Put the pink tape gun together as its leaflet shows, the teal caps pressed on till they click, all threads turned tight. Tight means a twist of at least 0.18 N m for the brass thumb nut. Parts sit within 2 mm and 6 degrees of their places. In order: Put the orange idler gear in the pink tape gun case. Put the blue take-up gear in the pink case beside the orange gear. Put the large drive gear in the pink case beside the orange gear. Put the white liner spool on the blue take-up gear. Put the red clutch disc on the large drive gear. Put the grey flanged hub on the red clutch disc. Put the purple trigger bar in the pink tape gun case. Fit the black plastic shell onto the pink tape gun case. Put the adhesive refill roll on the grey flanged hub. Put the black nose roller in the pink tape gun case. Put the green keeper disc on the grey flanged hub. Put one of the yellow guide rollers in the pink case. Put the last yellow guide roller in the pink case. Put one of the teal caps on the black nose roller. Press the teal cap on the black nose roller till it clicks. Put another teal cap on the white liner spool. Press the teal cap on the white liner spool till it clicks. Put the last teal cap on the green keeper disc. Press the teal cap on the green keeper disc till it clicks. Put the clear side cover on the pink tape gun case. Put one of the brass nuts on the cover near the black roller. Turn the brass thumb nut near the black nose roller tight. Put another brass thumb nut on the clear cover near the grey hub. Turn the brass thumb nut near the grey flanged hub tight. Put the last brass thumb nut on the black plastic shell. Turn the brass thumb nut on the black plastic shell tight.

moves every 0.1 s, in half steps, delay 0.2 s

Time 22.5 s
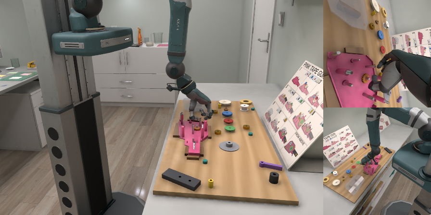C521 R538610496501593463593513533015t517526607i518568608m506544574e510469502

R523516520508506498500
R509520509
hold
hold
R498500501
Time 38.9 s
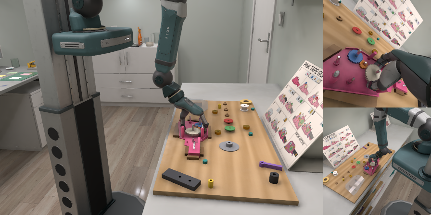C521 R526615483500600500593500463052t515513625i524580626m507580625e507474486

Rt501511499i500495499m499495499
Rt500504500i500498500m500498500
Rt500499500i500501500m500501500
Rt500497500i500503500m500503500
Rt500495500i500505500m500505500
hold
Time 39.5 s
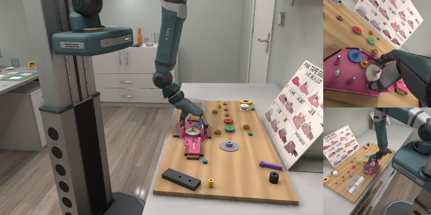C521 R526615483500600500593500463054t515511625i525580626m506580625e507475486

Rm500504500
Rt500499500i500502500
R500498500m500503500
R500486500
R503470501t500502500i499500500m500499500
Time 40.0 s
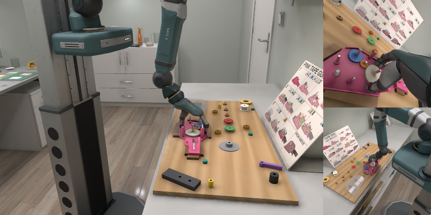C521 R526615483500600500593500463063t515507625i525585626m506585625e507475486

R511450510500494500500t501507500i499497500m500495500
R525438524498488501500t500502500i499500500m500499500
R547444544496480502500t500507500i500496500m500497500
R562464557496476502500t500497500i500501500m500502500
R552496548498480501500
